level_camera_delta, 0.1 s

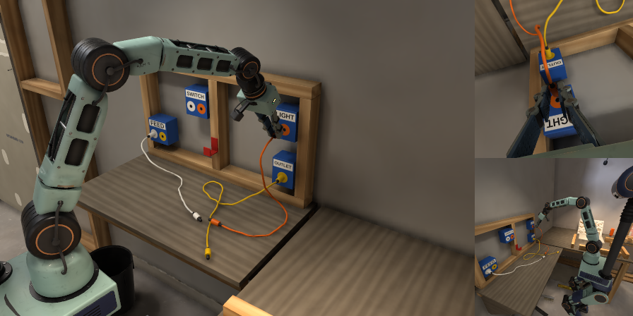R 103 485 1125, 33 83 44, -80 0 60, 16. Camera 776, -1 45 89, 100 1 0

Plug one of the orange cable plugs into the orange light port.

R508499505501504499484
